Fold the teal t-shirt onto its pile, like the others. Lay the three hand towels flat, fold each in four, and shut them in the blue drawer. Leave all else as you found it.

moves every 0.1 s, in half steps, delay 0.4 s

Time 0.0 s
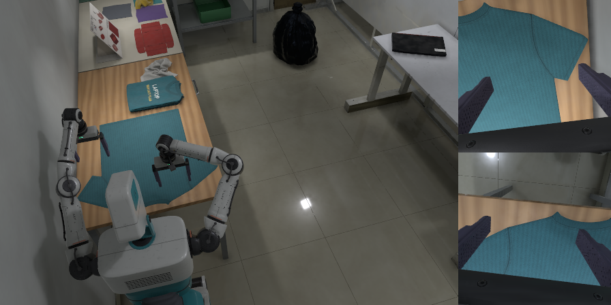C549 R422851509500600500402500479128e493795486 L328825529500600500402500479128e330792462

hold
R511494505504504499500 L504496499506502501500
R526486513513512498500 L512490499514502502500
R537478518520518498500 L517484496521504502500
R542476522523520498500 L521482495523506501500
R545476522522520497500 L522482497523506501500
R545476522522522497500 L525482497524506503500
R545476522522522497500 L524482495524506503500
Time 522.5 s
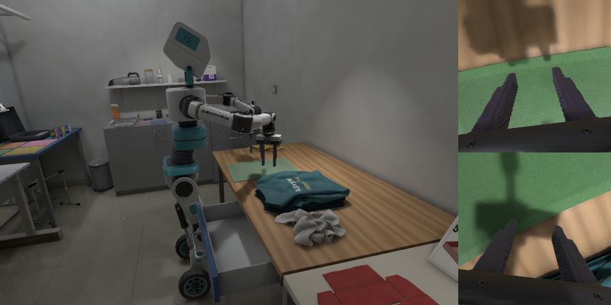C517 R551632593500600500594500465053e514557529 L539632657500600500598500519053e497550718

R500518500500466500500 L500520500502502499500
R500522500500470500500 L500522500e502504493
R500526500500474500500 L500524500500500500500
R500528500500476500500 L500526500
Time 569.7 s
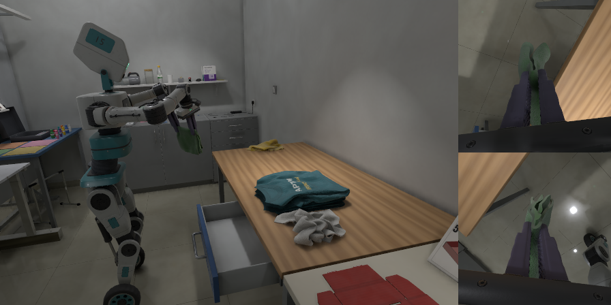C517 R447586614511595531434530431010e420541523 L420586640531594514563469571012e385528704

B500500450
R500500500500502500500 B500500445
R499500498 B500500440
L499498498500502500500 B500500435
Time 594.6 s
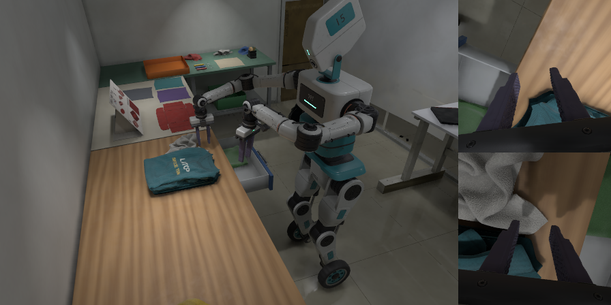C534 R456740635500600500596500530044e522661671 L512706546487599501439493421046e566643486

R500524500
R500524500
R500520500
R498516501
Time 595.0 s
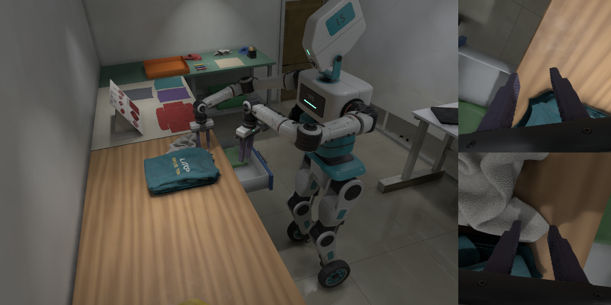C534 R456747635500600500595500532040e522665668 L512706546487599502439493421046e566643486

hold
hold
R501508502
hold
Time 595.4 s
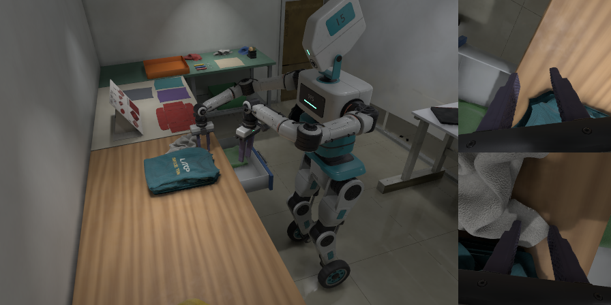C534 R456752635500600500595500532040e522667667 L512706546487599502439493421046e566643486

R503508501502500499493
hold
hold
R501508502499500498504
hold
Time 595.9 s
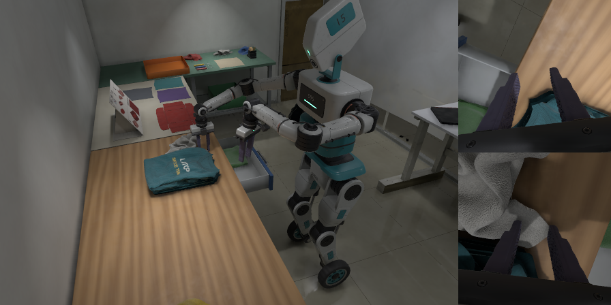C534 R456752635499600500595501532040e522667667 L512706546487599502439493421046e566643486

hold
R505506504501500497495
hold
R504508502503500498493
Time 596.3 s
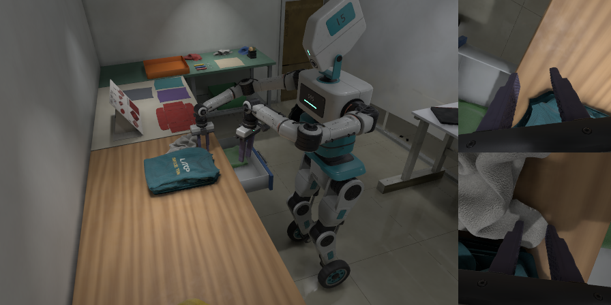C534 R455752635499600499595501532033e522667667 L512706546487599502439493421046e566643486

hold
R504508502501500497500
hold
R506508501501500497495
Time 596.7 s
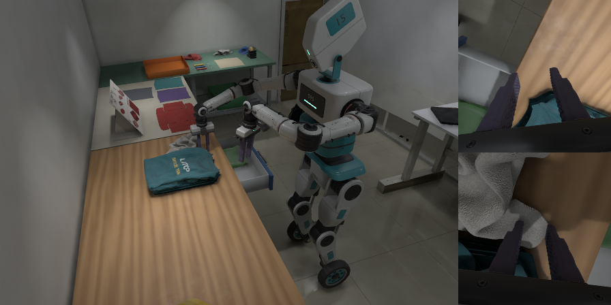C534 R455752635499600499595501532028e522667668 L512706546487599502439493421046e566643486

hold
R507508503
hold
R505508504501500497494
